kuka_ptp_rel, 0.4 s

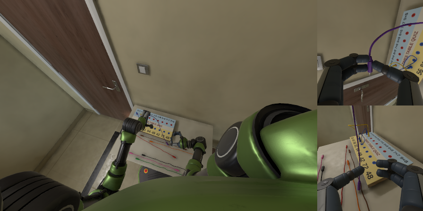R joints 47 -20 81 55 -110 -26, 333 -181 133, 74 55 -39, 60 -80 1, 24, tips 0 -21 129, 12 20 130, -12 20 130. L joints -30 -12 126 3 -92 -1, 465 -18 345, 73 -49 -47, -42 22 -88, 5, tips 0 12 127, 12 -10 130, -12 -10 130. Torso joints 802. Base. Camera 99 -15 1034, 52 -12 -84, -22 -98 0

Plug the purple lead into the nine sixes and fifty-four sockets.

R: PTP_REL {A1 16.02, A2 0.98, A3 -12.07, A4 4.56, A5 -0.25, A6 -18.52}
R: GRIP(23.4)
L: PTP_REL {A1 -8.65, A2 4.76, A3 4.07, A4 -2.04, A5 -0.26, A6 0.87}
L: GRIP(0.0)
